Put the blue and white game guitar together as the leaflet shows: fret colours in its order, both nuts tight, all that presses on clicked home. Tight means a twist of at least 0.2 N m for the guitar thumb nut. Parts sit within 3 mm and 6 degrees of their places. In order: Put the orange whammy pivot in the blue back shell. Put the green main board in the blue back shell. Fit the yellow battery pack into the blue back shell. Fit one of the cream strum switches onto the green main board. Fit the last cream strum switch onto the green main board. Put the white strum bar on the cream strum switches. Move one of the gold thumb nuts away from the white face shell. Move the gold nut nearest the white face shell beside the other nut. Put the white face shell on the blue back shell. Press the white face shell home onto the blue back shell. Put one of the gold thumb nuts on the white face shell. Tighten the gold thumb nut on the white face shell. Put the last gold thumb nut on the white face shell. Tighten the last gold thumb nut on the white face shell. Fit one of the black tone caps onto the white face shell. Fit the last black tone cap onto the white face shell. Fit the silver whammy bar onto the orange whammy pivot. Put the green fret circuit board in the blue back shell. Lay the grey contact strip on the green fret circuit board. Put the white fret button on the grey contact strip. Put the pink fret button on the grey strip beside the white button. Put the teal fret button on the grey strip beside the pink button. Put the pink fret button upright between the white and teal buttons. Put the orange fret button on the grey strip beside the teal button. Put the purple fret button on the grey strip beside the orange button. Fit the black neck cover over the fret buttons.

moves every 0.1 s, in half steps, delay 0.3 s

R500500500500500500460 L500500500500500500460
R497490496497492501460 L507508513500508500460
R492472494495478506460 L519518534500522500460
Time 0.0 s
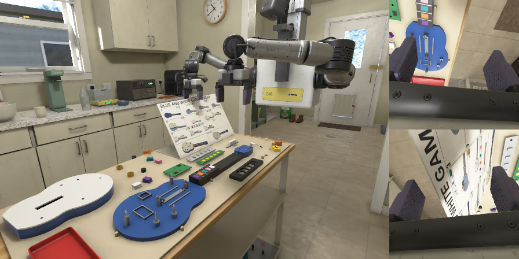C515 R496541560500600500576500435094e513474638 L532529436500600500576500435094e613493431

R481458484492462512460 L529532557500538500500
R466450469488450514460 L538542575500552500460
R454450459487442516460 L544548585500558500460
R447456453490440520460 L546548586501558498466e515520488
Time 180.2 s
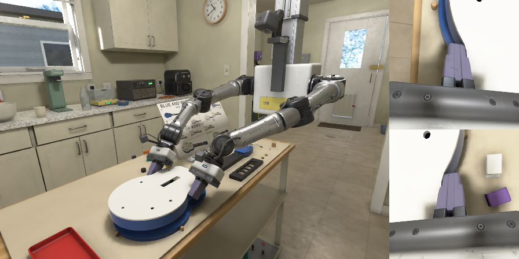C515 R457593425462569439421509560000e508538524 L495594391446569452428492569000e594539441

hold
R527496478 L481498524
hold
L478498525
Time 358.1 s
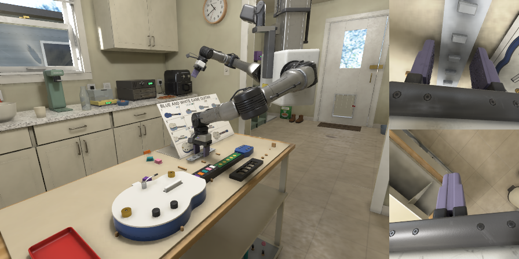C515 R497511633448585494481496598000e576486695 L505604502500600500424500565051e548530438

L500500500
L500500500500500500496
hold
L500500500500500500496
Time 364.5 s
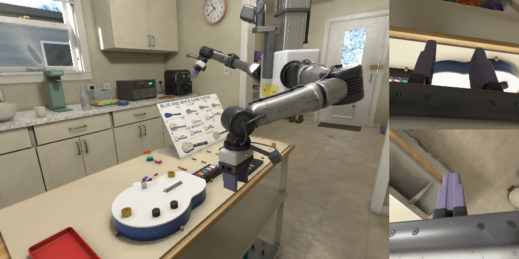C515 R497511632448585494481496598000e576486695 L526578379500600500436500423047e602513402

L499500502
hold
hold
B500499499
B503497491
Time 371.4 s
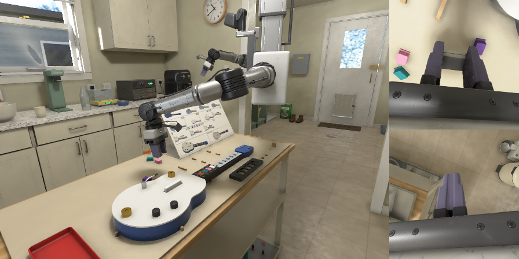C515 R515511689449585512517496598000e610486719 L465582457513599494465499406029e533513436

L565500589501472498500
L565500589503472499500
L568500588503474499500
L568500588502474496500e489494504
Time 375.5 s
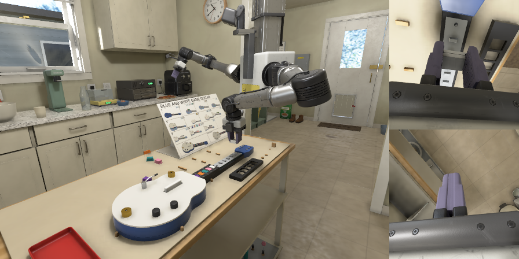C515 R463511632450585486466496594000e531486705 L545585488512598513576500434029e592518422

L501522498
hold
L500502500
hold
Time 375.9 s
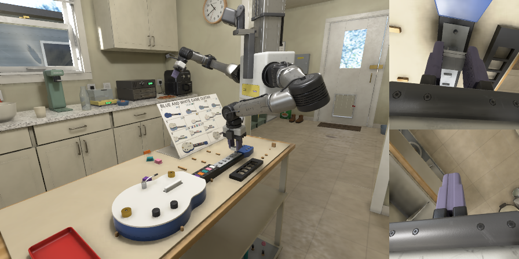C515 R463511632450585486466496594000e531486705 L546592487512598513576500434029e591520422

hold
L500508500500498500500
L500516500
L502518501
L499516502
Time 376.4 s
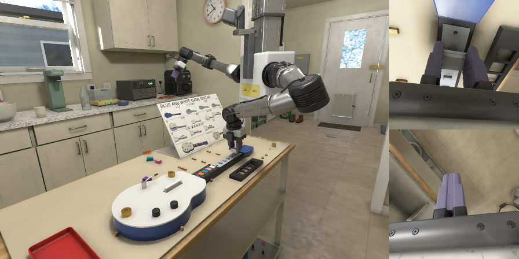C515 R463511632450585486466496594000e531486705 L546593487511598513576500435029e591521423

L500514500
L500510500
hold
hold
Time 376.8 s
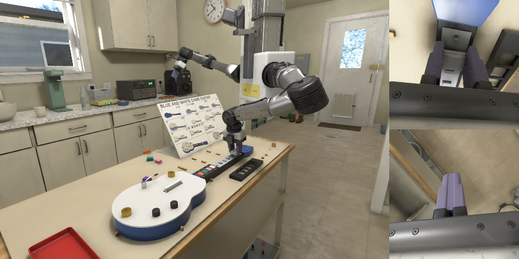C515 R463511632450585486466496594000e531486705 L546596487511598513576500435029e590522423

L500502500500500500513
hold
hold
hold
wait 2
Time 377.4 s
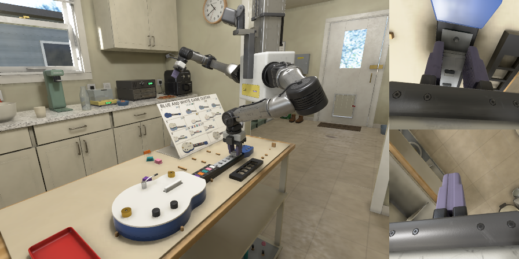C515 R463511632450585486466496594000e531486705 L546597487512598513576500435029e590523423

L500498500
L500488500
L498476499499504502500
L492458498502524505500
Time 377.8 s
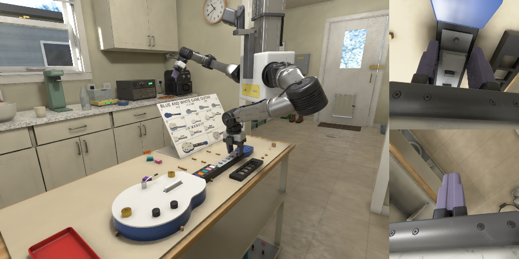C515 R463511632450585486466496594000e531486705 L546597487511598513576500435042e590523423

L482444500503546508500
L463446497503558508500e477474502
L442460495504564509500e462478505
L428478495504566509500e450488510
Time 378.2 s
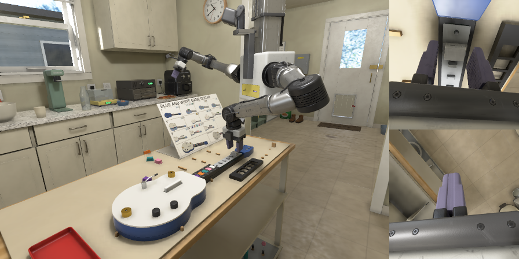C515 R463511631450585486466496594000e531486705 L543587487510599512559504419042e590520422

L426494496504566511500e449496512
L424502495504566511500e444500519
L424506495502566510500e443500520
L424506495502568510500
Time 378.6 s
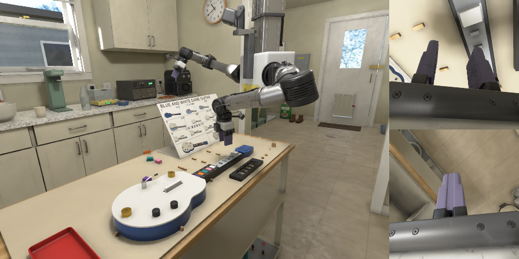C515 R463511632450585486466496594000e531486705 L528583486508599511512510401042e580516424

L424506495503568508500
L425508493501566507500
L425508493500566509500
L424506495500568509500
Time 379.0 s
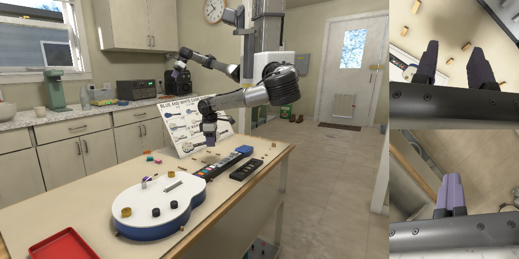C515 R463511632450585486466496594000e531486705 L511585485507599509462511408042e568517429

L424506495501568507500e452498527
L424506495501566507500e451498531
L424506495501566507500e449502535
L424508495499568506500
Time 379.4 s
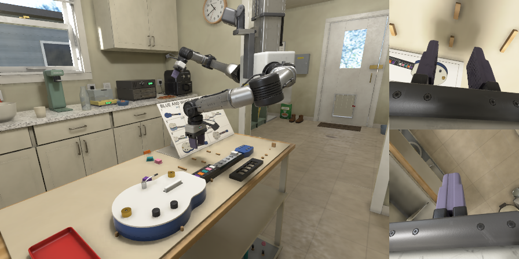C515 R463511632450585486466496594000e531486705 L496586484506600506425509434042e557518435

L425506493499568506500
L425506493499566506500
L425508493499566506500
L424508495499568506500
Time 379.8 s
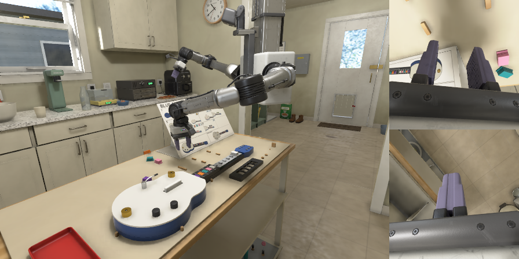C515 R463511632450585486466496594000e531486705 L477588483504600504401505485042e546519443

L424508495497568505500e452506554
L424506495497568505500e449506561
L427506494497564505500e455510562
L444506496498550504500
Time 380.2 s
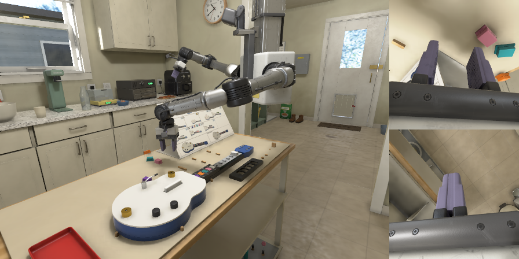C515 R463511632450585486466496594000e531486705 L463589482502600502405502530042e536521454

L463504497496534503500
L481502497497516501500
hold
hold
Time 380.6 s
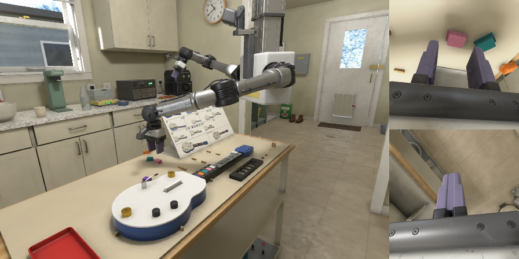C515 R463511632450585486466496594000e531486705 L450590481501600500423501564042e528523466

L501500498499500502500
L500500500
hold
hold
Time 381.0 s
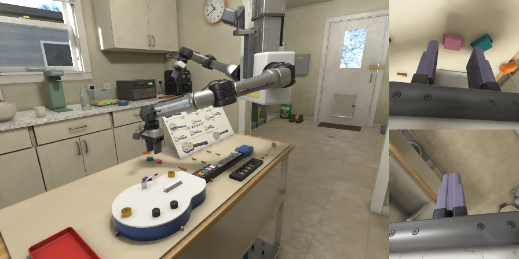C515 R463511632450585486466496594000e531486705 L450590481500600500424500565042e527524467

hold
L503512504
L507524508
L512540513
L512548513
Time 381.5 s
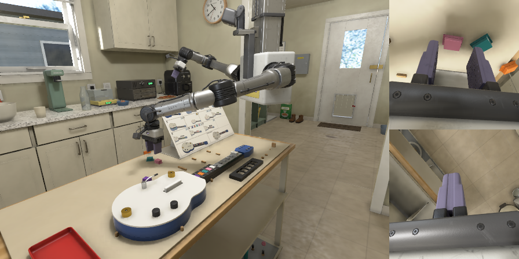C515 R463511631450585486466496594000e531486705 L450591481500600500424500565042e527524467

L506546510502498501500
L503536504
L502522501500500500500
L500514500
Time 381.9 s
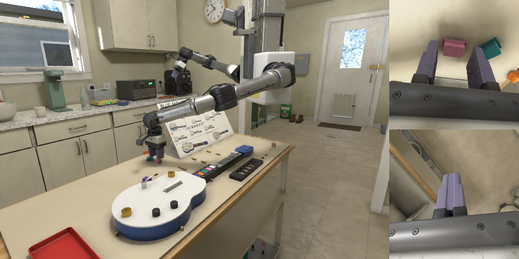C515 R463511632450585486466496594000e531486705 L452601484500600500423500564042e528529468

hold
hold
hold
hold
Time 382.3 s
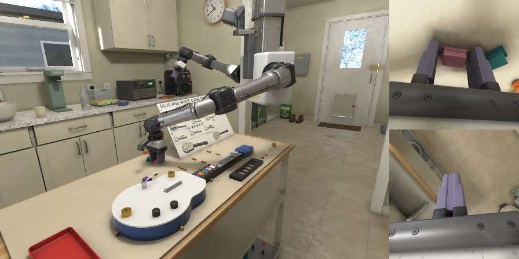C515 R463511632450585486466496594000e531486705 L452604484500600500423500564042e528531469

L500500500500500500460
L500500500500500500460
L500500500500500500460
hold
L502500501500500500462
hold
L500498500
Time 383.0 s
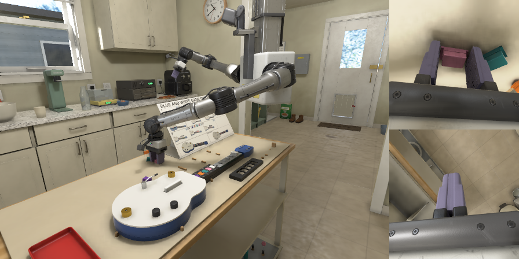C515 R463511632450585486466496594000e531486705 L452604484500600500423500564029e528531469

L496490498
L494478495
L483460480
L480446465e493468501
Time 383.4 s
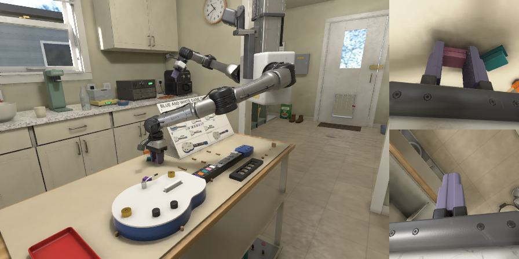C515 R463511632450585486466496594000e531486705 L452603484500600500423500564029e528531469

L513446466
L555456472
L590478483
L603496496
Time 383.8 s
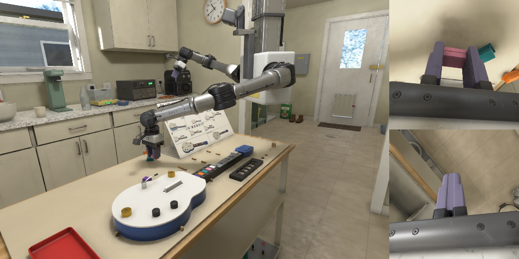C515 R463511632450585486466496594000e531486705 L450593478500600500423500564029e528525466

L605502506e567484426
L606504507e567484435
L607504505e567490442
L609506506e569494448
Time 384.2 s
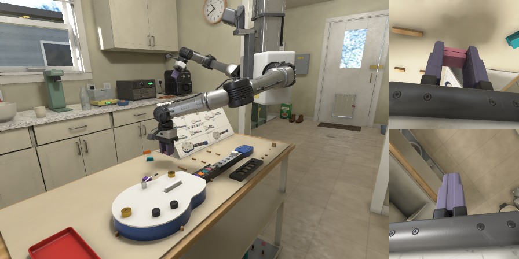C515 R463511632450585486466496594000e531486705 L471590476499600500423500564029e543520446

L606506507
L605506506501502498500
L607506505
L607504505
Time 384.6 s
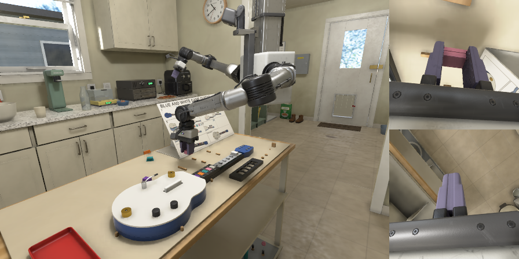C515 R463511632450585486466496594000e531486705 L497591478499600500423500564029e558518434

L607504505
L606506507e572498474
L602506507e570496477
L592504504e565496482
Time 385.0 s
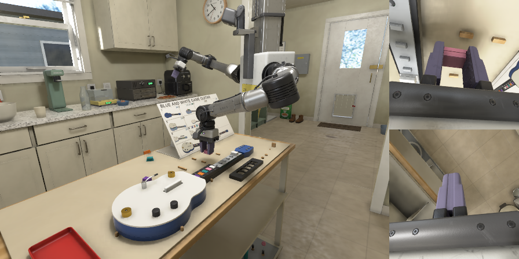C515 R463511632450585486466496594000e531486705 L517592478500600500424500565029e574518427

L568504503
L541500503
L518500500
L504500500
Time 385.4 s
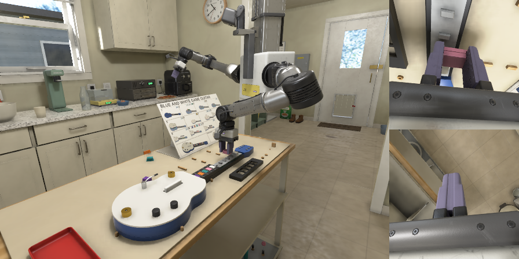C515 R463511632450585486466496594000e531486705 L536593479500600500424500565029e588518423

hold
hold
L500508500
L498518499
L498520499
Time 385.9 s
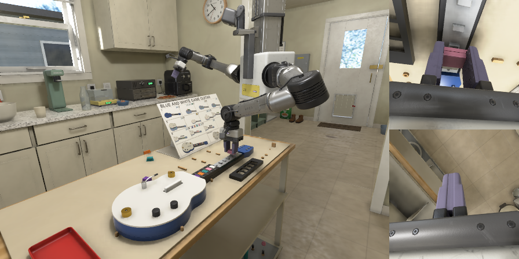C515 R463511632450585486466496594000e531486705 L539593479500600500424500565029e590518422

L500516500503500499500
L500514500
L500510500500500500500
hold
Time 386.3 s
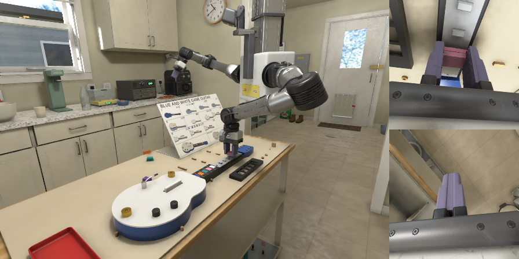C515 R463511632450585486466496594000e531486705 L539596479500600500424500565029e589519423

hold
L500502500500500500521
hold
hold
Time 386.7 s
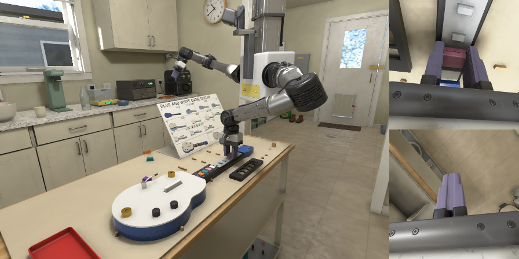C515 R463511631450585486466496594000e531486705 L539597479500600501424500565029e589520423

hold
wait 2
L500500500
hold
L500498500
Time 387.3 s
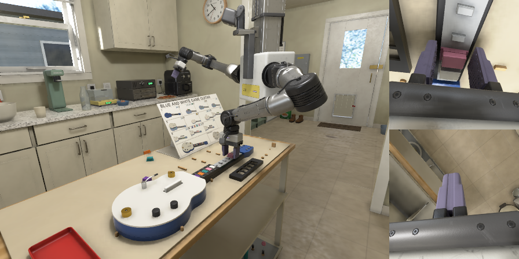C515 R463511632450585486466496594000e531486705 L539598479501600501424500565050e589520423

L500490500
L498476499
L487454500500492500500
L470438501500484500500
L442446500500480500500
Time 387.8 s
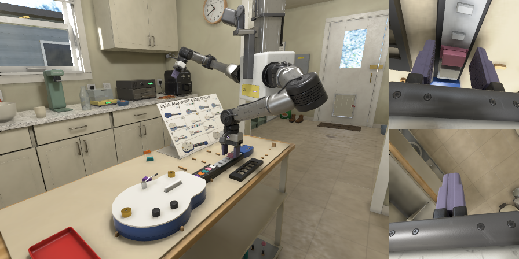C515 R463511632450585486466496594000e531486705 L538594479501600501423500564050e589519422

L413466499500478500500
L399486500500476500500e421492523
L394500500500476500500e419496526
L394508500500476500500e422504530
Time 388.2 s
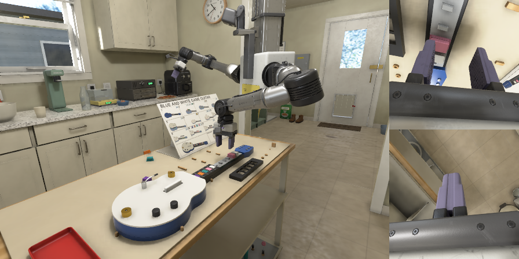C515 R463511631450585486466496594000e531486705 L526584479500600501415500553050e582516424

L394510500500476500500e425508534
L394508500497476501500e424510540
L394508500497476501500e426510543
L397510499500476500500e429510547
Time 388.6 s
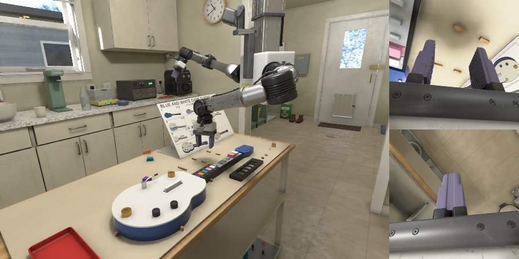C515 R463511632450585486466496594000e531486705 L500585479501600501406500535050e565516431

L395510499499476502500e432510551
L395508499499476502500e427512560
L394508500499476502500
L394510500499478502500
